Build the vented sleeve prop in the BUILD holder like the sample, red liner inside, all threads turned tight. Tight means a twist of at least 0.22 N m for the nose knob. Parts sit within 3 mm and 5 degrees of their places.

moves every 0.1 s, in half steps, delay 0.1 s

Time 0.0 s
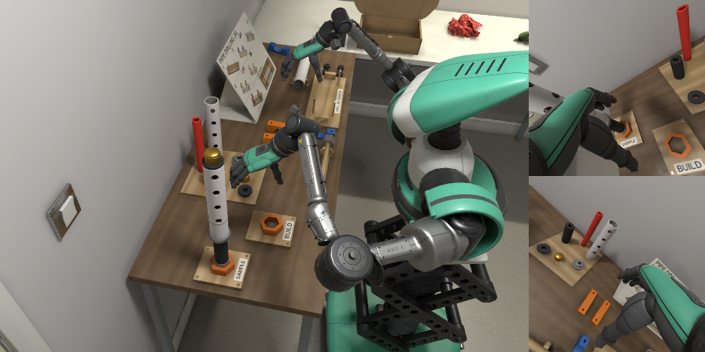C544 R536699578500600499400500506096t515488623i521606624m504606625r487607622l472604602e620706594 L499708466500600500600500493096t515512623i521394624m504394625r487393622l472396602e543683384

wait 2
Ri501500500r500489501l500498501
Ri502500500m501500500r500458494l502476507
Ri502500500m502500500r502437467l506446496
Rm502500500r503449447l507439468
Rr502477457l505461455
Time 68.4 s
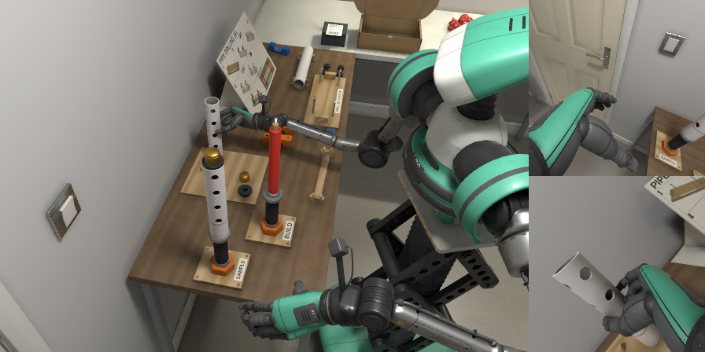C544 R463737561412526461459500591030t515515625i515575626m507543574r490540566l478539560e593730524 L508691369467571562588500547096t515512623i521394624m504394625r487393622l472396602e626675329

Rt500511499i501488498m500500498r500501498l500501498
Rt501520496i502481495m500500497r500500497l501500497
Rt502522496i503479495m500500497r500500497l501501497
Rt502524495i503478494m500500497r500500497l501501497
R500496500m500500497r500500497
R500476500t501523495m500500497r500500497l500500498
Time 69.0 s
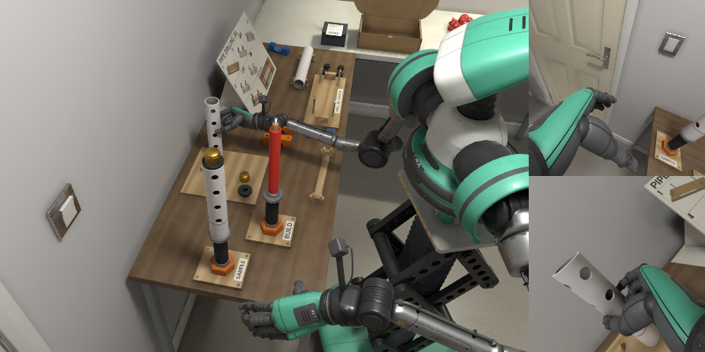C544 R463737561412526461459500591027t515516624i515574625m507543570r490540563l479540556e593730524 L508691369467571562588500547096t515512623i521394624m504394625r487393622l472396602e626675329

R502452499500496500500m500500497r500500497l500500498
R507424495501480502500
R513408484502462499500t503523495m500500497r500501497l500501498
R522396465502452499500
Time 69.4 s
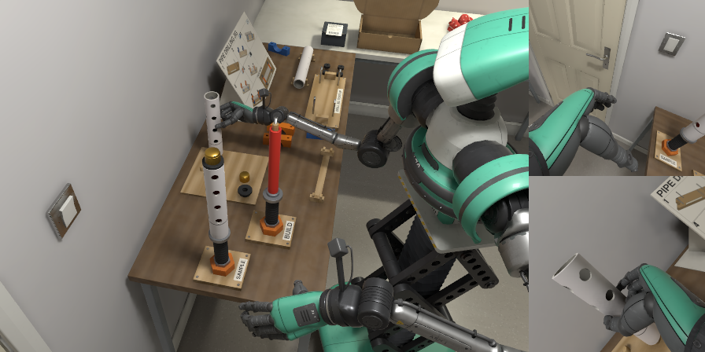C544 R463729560414526457455500589027t514516624i515574625m507543567r490540559l479540554e593729527 L508691369467571562588499547096t515512623i521394624m504394625r487393622l472396602e626675329

R530392448502452499500
R535390438500454500500m500501498r500501498l500501498e518462579
R537390433500458500500e507464564
R538392430500462500500
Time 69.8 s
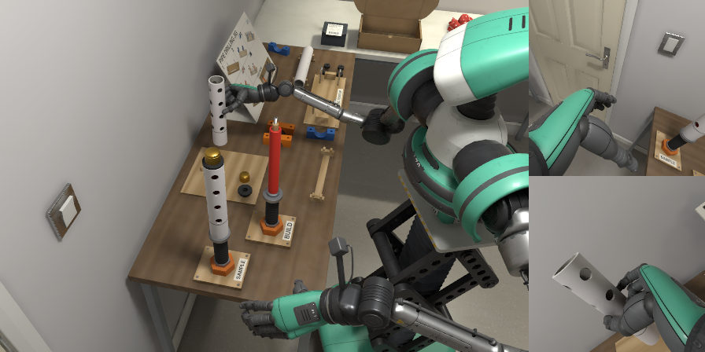C544 R469708551431527432430499571027t514517624i515574625m507544564r490541557l478541552e598722546 L508691369467571562588500547096t515512623i521394624m504394625r487393622l472396602e626675329

R539394432499464498500m500501499r499502499
R538392434499466498500
R538392434500466500500
R539392432500466500500
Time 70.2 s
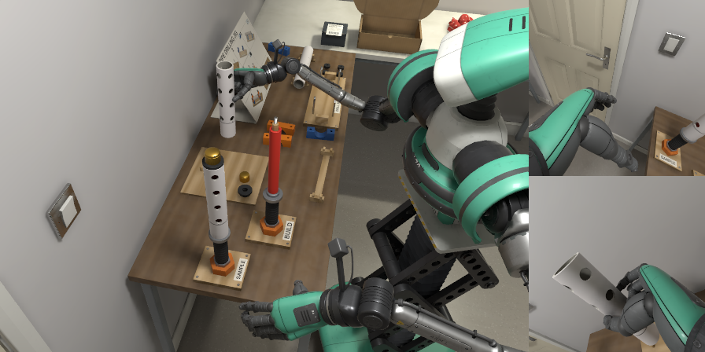C544 R478687536450527418414500552028t514517624i515574625m507545562r490543556l478542551e597716555 L508691369467571562588500547096t515512623i521394624m504394625r487393622l472396602e626675329

R538392430500468500500
R538390430498468501500
R539392432498468501500
R537394433500466500500
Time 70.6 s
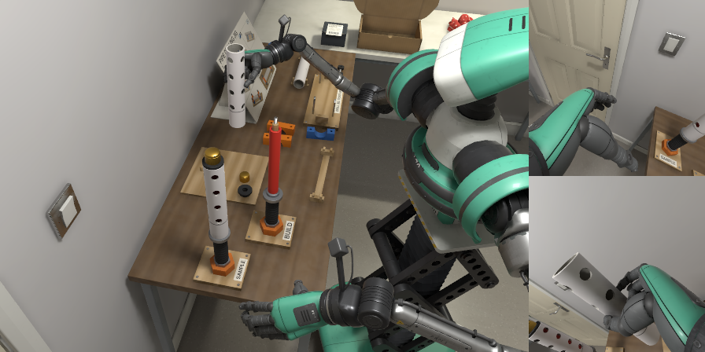C544 R486666522470527409405500531028t514517624i515574625m507545562r490543556l478542551e589708561 L508691369467571562588500547096t515512623i521394624m504394625r487393622l472396602e626675329

R537396433500466500500
R538396430497466499500
R539398427497466499500
R541402422498462501500
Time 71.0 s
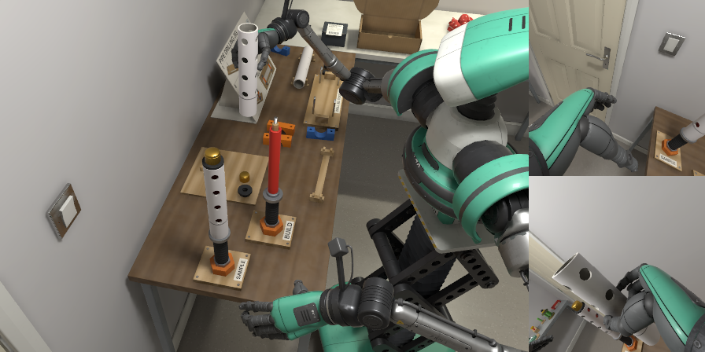C544 R494645508492527404400500508028t514517624i515574625m507545562r490543556l478542551e578696565 L508691369467571562588500547096t515512623i521394624m504394625r487393622l472396602e626675329

R541408418498460501500
R543424412498456501500t504522495
R545444410498454501500
R538472419498460501500
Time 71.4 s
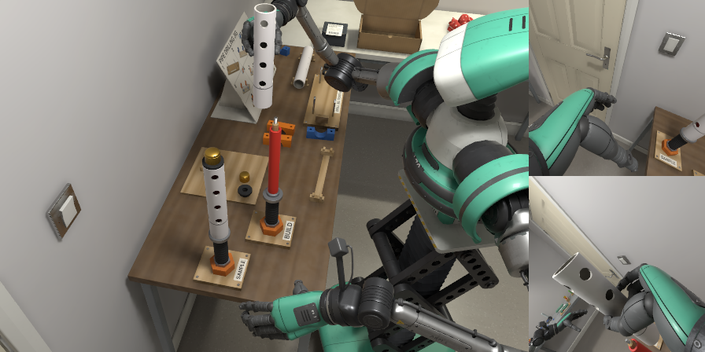C544 R504627491519527406402500481028t515517624i515574625m507545562r490543555l478542551e564684563 L508691369467571562588500547096t515512623i521394624m504394625r487393622l472396602e626675329

R529492440497470499500
R515502470497484499500
R507500491
hold
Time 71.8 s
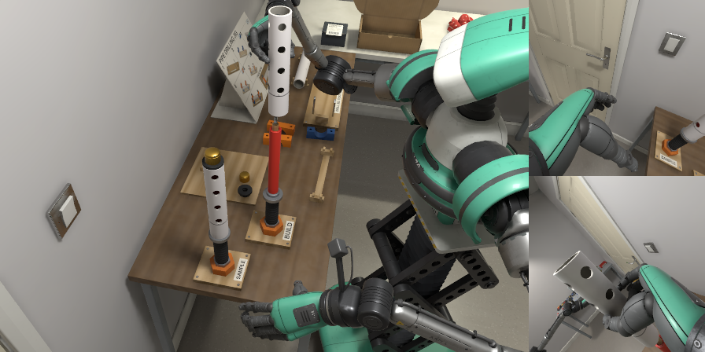C544 R511624479539526412409500459028t516516624i515574625m507545562r490543556l478542551e556683555 L508691369467571562588500547096t515512623i521394624m504394625r487393622l472396602e626675329

hold
R496516500501500502500
R492534497502500504500
R495548498
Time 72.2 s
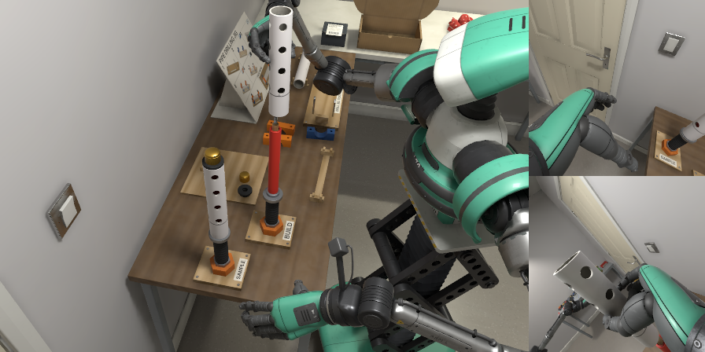C544 R511625479539526412409500459028t516516624i515574625m507545562r490543556l478542551e556683555 L508691369467571562588500547096t515512623i521394624m504394625r487393622l472396602e626675329

R500554500
R501568502t501523496
R500580500
R500594500
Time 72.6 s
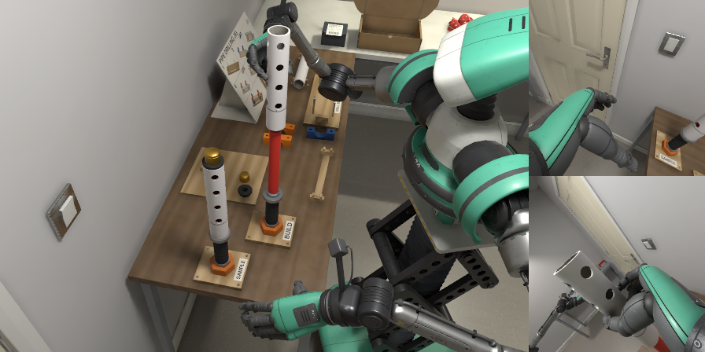C544 R510636479539527412409499459028t516516624i515574625m507545562r490543556l478542551e561691556 L508691369467571562588500547096t515512623i521394624m504394625r487393622l472396602e626675329

R502602499
R500606500502500499500
R500606500
R500608500
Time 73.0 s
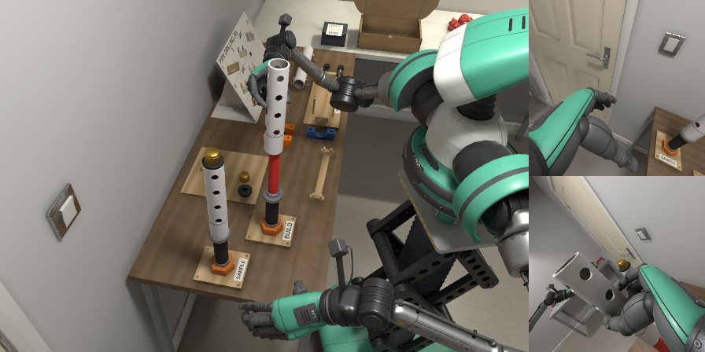C544 R510656479539527412409499460028t515516624i515574625m507545562r490543556l478542551e571702557 L508691369467571562588500547096t515512623i521394624m504394625r487393622l472396602e626675329

R500606500
R500604500
R500596500
R500576500
